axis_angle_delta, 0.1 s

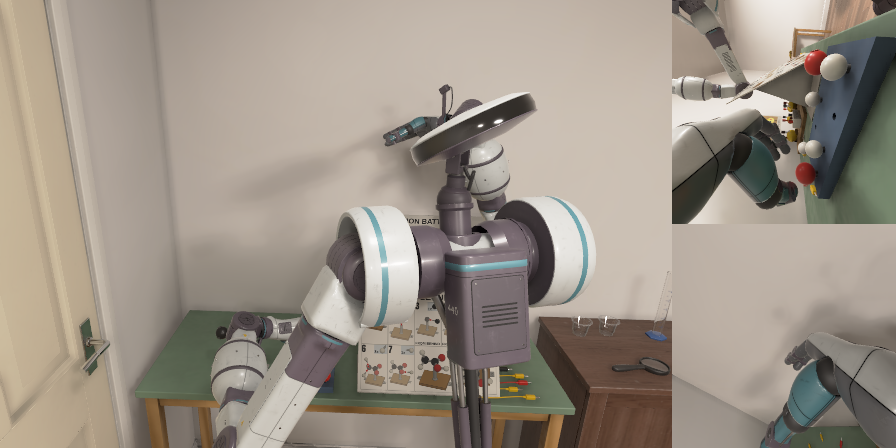R 619 -55 710, 24 89 -38, 94 -31 -13, 119, tips 21 -14 152, 30 130 154, 6 130 155. L 568 225 87, 71 -47 -53, 36 88 -30, 47, tips 21 -24 153, 34 -92 154, 9 -92 154. Base. Camera -762 471 926, 92 -24 -32, -25 -97 1

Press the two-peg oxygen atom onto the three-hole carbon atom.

right position: 0.0 0.0 0.0; thumb: 0.0 0.0 0.0
left position: 0.0 0.0 0.0; rotation: 0.34 0.89 0.30 0.2; gripper: 4.7; thumb: 0.0 0.0 0.0; middle: 0.0 0.0 0.1
base: 0.0 0.0 0.0
